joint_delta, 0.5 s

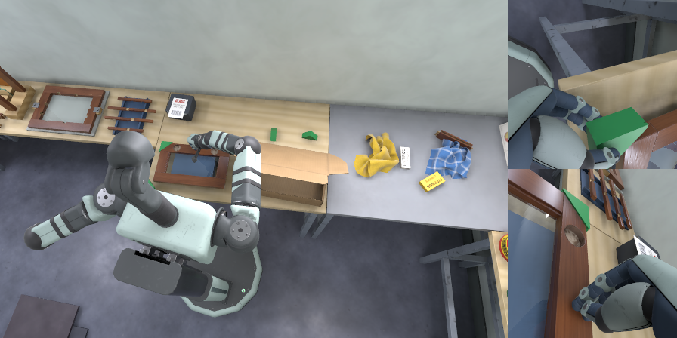R joints 89 -9 52 74 17 5 -67, 465 167 69, 1 2 -100, 43 90 2, 0, tips 12 41 102, 19 37 103, 3 37 103, -9 36 47. L joints 104 131 20 115 13 -18 24, 228 325 52, 80 -60 0, 0 0 100, 22, tips 13 -20 104, 20 -55 105, 5 -55 105, -9 -36 47. Torso joints 778. Base. Camera -86 -335 1397, 36 14 -92, 28 -96 -4

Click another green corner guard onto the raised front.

R487497490491498499494500t503514494i498495497m501495497r500500500 L524500480507494531495485t501477493i498512496m500511496r500500500 T499 B500500500
